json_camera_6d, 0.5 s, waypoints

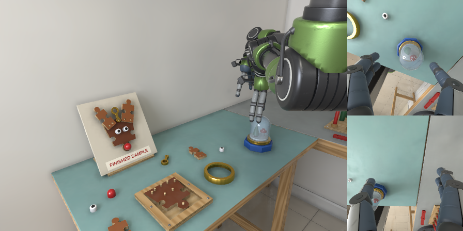R 334 -118 1021, 3 93 36, 70 -28 66, 126, tips 0 -75 146, 12 74 147, -12 74 147. L 310 -11 800, 2 93 37, 51 -32 80, 107, tips 0 63 146, 12 -62 147, -12 -61 147. Base. Camera 439, -4 -93 -36
{"right": {"position": [0.334, -0.118, 1.021], "rotation": [-0.716, -0.231, 0.658, 0.697, -0.282, 0.659], "gripper": 0.126, "thumb": [0.000, -0.075, 0.146], "index": [0.012, 0.074, 0.147], "middle": [-0.012, 0.074, 0.147]}, "left": {"position": [0.310, -0.011, 0.800], "rotation": [-0.861, -0.170, 0.480, 0.509, -0.325, 0.797], "gripper": 0.107, "thumb": [0.000, 0.063, 0.146], "index": [0.012, -0.062, 0.147], "middle": [-0.012, -0.061, 0.147]}, "base": [0.000, 0.000, 0.000]}

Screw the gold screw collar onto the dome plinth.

{"right": {"position": [0.334, -0.118, 1.020], "rotation": [-0.716, -0.231, 0.659, 0.697, -0.285, 0.658], "gripper": 0.126, "thumb": [0.000, -0.075, 0.146], "index": [0.012, 0.074, 0.147], "middle": [-0.012, 0.074, 0.147]}, "left": {"position": [0.166, 0.032, 0.673], "rotation": [-0.869, -0.154, 0.470, 0.493, -0.333, 0.804], "gripper": 0.112, "thumb": [0.000, 0.065, 0.145], "index": [0.012, -0.064, 0.147], "middle": [-0.012, -0.064, 0.147]}, "base": [0.000, 0.000, 0.000]}
